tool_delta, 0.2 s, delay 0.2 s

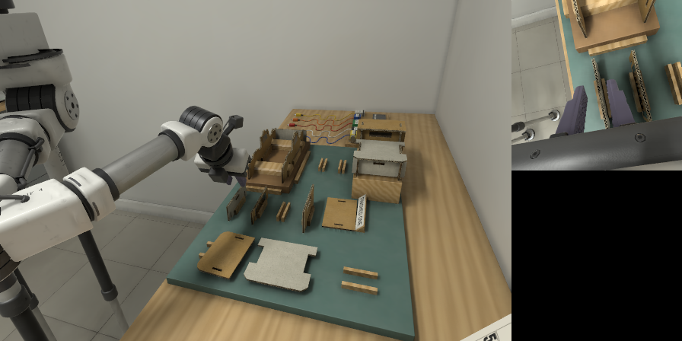R -75 386 681, 18 83 53, 94 1 -33, 26. Base. Camera 481, -3 47 88, 100 7 0

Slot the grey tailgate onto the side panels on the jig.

R491500506501499500500 B500500500
